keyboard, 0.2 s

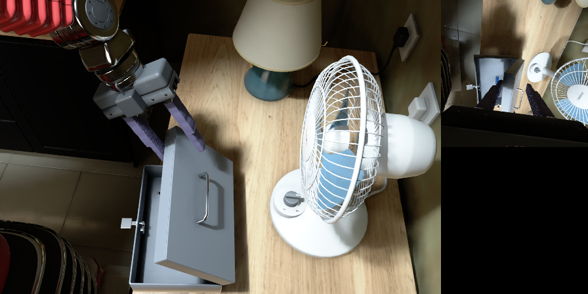R -45 598 395, 48 85 -21, 87 -50 -1, 65. Camera 1544, 4 83 55, 100 -4 0

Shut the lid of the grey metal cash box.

> a16 f16 l3 z2
